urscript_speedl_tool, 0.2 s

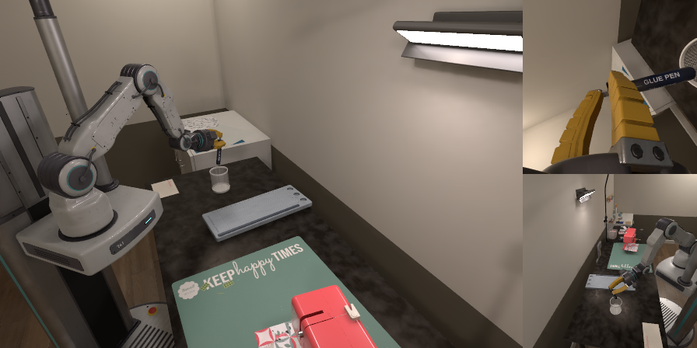R -207 496 1220, 47 34 82, -17 94 -30, 20. Camera 726, -3 48 87, 100 5 0

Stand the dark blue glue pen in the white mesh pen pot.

speedl(in_tool([-0.001, 0.091, 0.022, 0.00, 0.00, 0.00]), a=5)
rq_move(244)
